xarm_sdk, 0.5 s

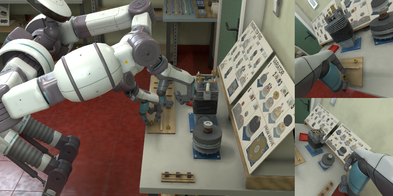R 718 -490 287, 0 0 -100, 94 34 0, 9, tips 24 37 133, 26 79 135, 9 54 93. L 620 -170 23, 4 3 -100, -82 -57 -5, 11, tips 21 -36 153, 23 -80 155, 9 -54 93. Base. Camera 686 -1513 896, -5 87 -49, 100 5 -1
right.set_servo_cartesian([718.3, -489.6, 286.9, -180.0, 0.1, 109.7])
right.set_gripper_position(62)
right.move_thumb(24.0, 37.5, 133.0)
right.move_index(26.2, 78.8, 135.4)
right.move_middle(8.8, 54.1, 92.7)
left.set_servo_cartesian([620.2, -170.4, 23.4, -177.1, -0.1, -55.5])
left.set_gripper_position(78)
left.move_thumb(21.3, -36.1, 152.9)
left.move_index(23.3, -80.5, 154.9)
left.move_middle(8.7, -54.3, 92.8)
base.move(0.0, 0.0, 0.0)

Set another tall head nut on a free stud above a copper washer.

right.set_servo_cartesian([718.4, -489.8, 286.5, -179.9, 0.1, 109.7])
right.set_gripper_position(64)
right.move_thumb(24.2, 37.5, 133.1)
right.move_index(25.8, 78.8, 135.3)
right.move_middle(8.8, 54.2, 92.3)
left.set_servo_cartesian([620.2, -170.4, 22.6, -177.1, -0.1, -55.5])
left.set_gripper_position(2)
left.move_thumb(21.4, -41.7, 152.9)
left.move_index(24.6, -71.1, 155.0)
left.move_middle(8.6, -55.0, 92.1)
